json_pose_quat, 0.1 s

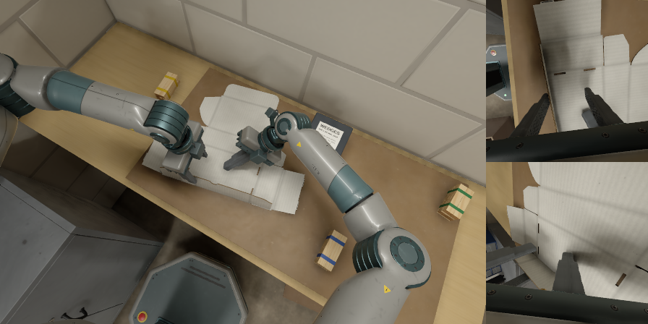R 584 -23 33, -35 57 -74, 6 -78 -63, 0. L 535 53 70, 1 -5 -100, 100 6 1, 75. Base. Camera 354 -175 764, 33 15 -93, 37 -93 -1
{"right": {"position": [0.584, -0.023, 0.033], "rotation": [0.322, -0.930, -0.088, 0.156], "gripper": 0.000}, "left": {"position": [0.535, 0.053, 0.070], "rotation": [0.021, 0.684, 0.729, -0.013], "gripper": 0.075}, "base": [0.000, 0.000, 0.000]}

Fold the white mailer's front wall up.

{"right": {"position": [0.581, -0.022, 0.023], "rotation": [0.316, -0.931, -0.088, 0.160]}, "left": {"position": [0.560, 0.054, 0.059], "rotation": [0.024, 0.685, 0.728, -0.023]}}
